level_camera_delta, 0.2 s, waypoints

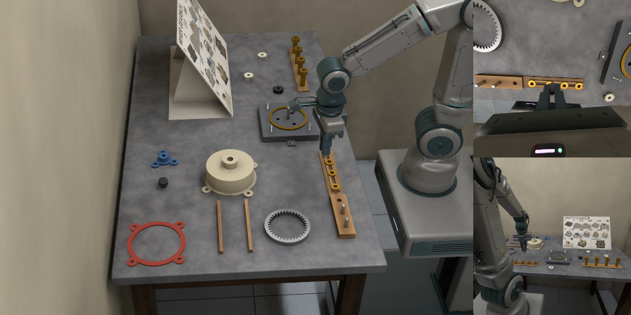R 225 1062 1256, 0 100 -1, -20 1 98, 8. Base. Camera 1161, 0 66 75, 100 0 0

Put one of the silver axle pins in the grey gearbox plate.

R483496558501516500492 B500500500
